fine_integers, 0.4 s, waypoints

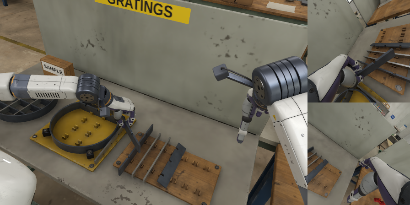R 556 -284 336, 0 0 -100, 100 0 0, 96, tips 15 -12 123, 21 106 124, 4 106 125, -13 107 122, -28 104 102. L 589 97 113, 6 -4 -100, -80 60 -7, 1, tips 15 -38 124, 23 -54 125, 7 -53 125, -11 -43 56, -22 -42 51. Camera 56 -243 734, 71 31 -63, 45 -89 7
55646,-28439,33573,-22204,-22214,7,9600,1493,-1201,12307,2112,10563,12424,394,10632,12533,-1255,10667,12163,-2814,10435,10223,58902,9735,11304,-13902,27800,-927,73,1524,-3786,12378,2312,-5370,12493,690,-5347,12517,-1054,-4336,5556,-2193,-4175,5059

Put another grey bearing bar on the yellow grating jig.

55597,-28456,33604,-22202,-22219,14,9600,1492,-1200,12307,2113,10562,12425,393,10631,12533,-1256,10666,12164,-2814,10435,10224,59365,26126,10883,-20393,23318,-806,0,1727,-5797,11570,2103,-4435,12150,558,-4346,11993,-1079,-4372,5531,-2147,-4170,5057
